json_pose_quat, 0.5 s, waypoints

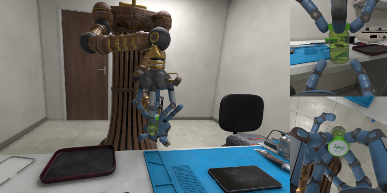R 781 50 105, 0 0 -100, -38 -93 0, 39, tips 0 -29 178, 29 0 178, 0 29 178, -29 0 178. L 774 54 49, 86 -36 36, -51 -56 65, 176, tips 0 141 158, 139 0 161, 0 -55 179, -55 0 179. Camera 1278 -73 271, -97 17 -18, 16 99 6
{"right": {"position": [0.781, 0.050, 0.105], "rotation": [0.000, 0.981, -0.192, -0.001], "gripper": 0.039, "thumb": [0.000, -0.029, 0.178], "index": [0.029, 0.000, 0.178], "middle": [0.000, 0.029, 0.178], "ring": [-0.029, 0.000, 0.178]}, "left": {"position": [0.774, 0.054, 0.049], "rotation": [0.457, 0.553, 0.107, 0.688], "gripper": 0.176, "thumb": [0.000, 0.141, 0.158], "index": [0.139, 0.000, 0.161], "middle": [0.000, -0.055, 0.179], "ring": [-0.055, 0.000, 0.179]}}

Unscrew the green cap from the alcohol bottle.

{"right": {"position": [0.770, 0.028, 0.162], "rotation": [-0.068, 0.976, -0.194, -0.068], "gripper": 0.024, "thumb": [0.000, -0.016, 0.172], "index": [0.007, 0.000, 0.167], "middle": [0.000, 0.009, 0.168], "ring": [-0.008, 0.000, 0.168]}, "left": {"position": [0.758, 0.040, 0.106], "rotation": [0.467, 0.490, 0.046, 0.734], "gripper": 0.115, "thumb": [0.000, 0.086, 0.179], "index": [0.089, 0.000, 0.179], "middle": [0.000, -0.046, 0.179], "ring": [-0.046, 0.000, 0.179]}}
